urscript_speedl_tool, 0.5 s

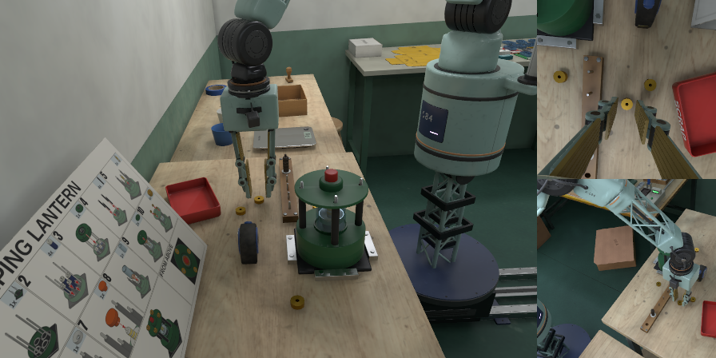R -54 477 808, 1 100 0, -100 1 4, 36. Base. Camera 525, -3 49 87, 100 6 0

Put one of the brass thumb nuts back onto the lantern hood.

speedl(in_tool([0.001, 0.001, 0.013, 0.00, 0.00, 0.07]), a=5)
rq_move(203)
set_base([0.000, 0.000, 0.000])
